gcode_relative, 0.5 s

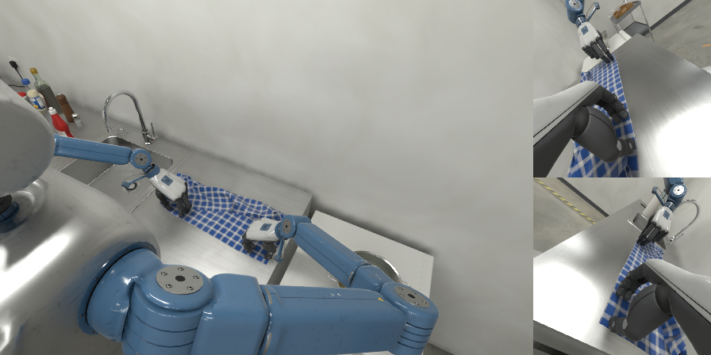R 541 -167 81, 1 1 -100, 4 100 1, 48, tips 22 31 176, 33 101 178, 9 101 178, -14 57 94, -30 56 85. L 555 260 82, 0 -1 -100, -9 100 -1, 47, tips 21 -32 177, 33 -101 178, 9 -101 178, -14 -57 93, -30 -55 84. Camera -10 -437 1149, 63 29 -72, 45 -89 3

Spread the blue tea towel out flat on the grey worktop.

T1 G91 G1 X0.2 Y5.0 Z-0.1 A0.0 B-0.4 C0.4 S31.0
T1 M100 (thumb) 0.4 2.6 0.9
T1 M100 (index) 0.2 -6.5 0.0
T1 M100 (middle) 0.0 -7.1 -0.1
T2 G91 G1 X-0.3 Y-5.7 Z-1.6 A0.0 B0.0 C0.0 S32.5
T2 M100 (thumb) -0.2 -6.4 -0.2
T2 M100 (index) 0.0 9.7 0.1
T2 M100 (middle) 0.0 8.8 -0.2
